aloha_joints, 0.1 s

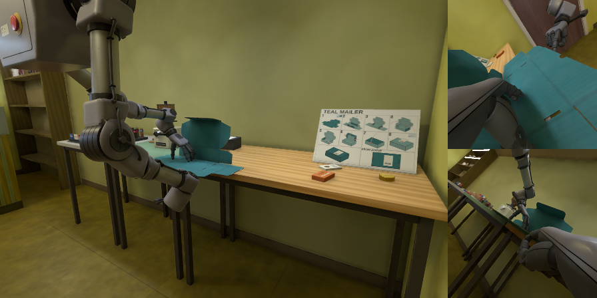R joints -17 8 77 122 -38 -126, 358 -130 713, 56 36 -74, 62 41 67, 0, tips 33 78 95, 26 110 121, 5 40 64, -11 38 59, -27 36 54. L joints 39 -8 41 33 -74 -92, 575 77 795, 7 -3 -100, -4 100 -3, 96, tips 15 13 122, 26 -105 124, 5 -108 126, -16 -106 122, -40 -102 103. Torso joints 692. Base. Camera -335 -777 1110, 83 52 -21, 53 -85 -2
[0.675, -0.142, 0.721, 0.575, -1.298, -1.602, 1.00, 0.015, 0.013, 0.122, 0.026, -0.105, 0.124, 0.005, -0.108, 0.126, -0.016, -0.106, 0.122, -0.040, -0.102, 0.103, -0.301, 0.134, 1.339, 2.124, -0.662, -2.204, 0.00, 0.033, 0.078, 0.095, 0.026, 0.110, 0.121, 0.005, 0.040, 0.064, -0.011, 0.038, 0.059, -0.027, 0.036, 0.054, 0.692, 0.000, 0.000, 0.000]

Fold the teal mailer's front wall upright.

[0.671, -0.151, 0.694, 0.530, -1.272, -1.585, 0.93, 0.016, 0.007, 0.124, 0.026, -0.106, 0.125, 0.005, -0.098, 0.128, -0.016, -0.106, 0.122, -0.039, -0.101, 0.103, -0.260, 0.106, 1.331, 2.065, -0.637, -2.160, 0.00, 0.033, 0.078, 0.095, 0.027, 0.109, 0.121, 0.005, 0.040, 0.064, -0.011, 0.038, 0.059, -0.027, 0.036, 0.055, 0.691, 0.000, 0.000, 0.000]
